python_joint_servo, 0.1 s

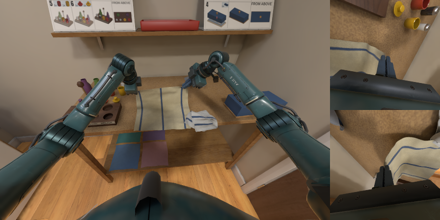R joints 65 31 -40 76 -110 79 -67, 643 -170 176, 43 47 -77, -88 1 -48, 2. L joints 64 11 -42 80 28 -97 129, 636 100 161, 53 1 -85, 85 1 53, 2. Torso joints 302. Base. Head -6 41. Camera 113 -8 477, 75 -7 -66, -10 -100 0
right.servo_j([1.127, 0.543, -0.700, 1.328, -1.924, 1.379, -1.177])
right.gripper.move(0.002)
left.servo_j([1.109, 0.194, -0.732, 1.389, 0.493, -1.702, 2.247])
left.gripper.move(0.002)
torso.move(0.302)
base.move(0.000, 0.000, 0.000)
head.move(-0.099, 0.722)

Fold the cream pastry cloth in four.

right.servo_j([1.091, 0.594, -0.689, 1.451, -1.918, 1.390, -1.121])
right.gripper.move(0.000)
left.servo_j([1.080, 0.213, -0.725, 1.488, 0.489, -1.752, 2.278])
left.gripper.move(0.000)
head.move(-0.096, 0.722)
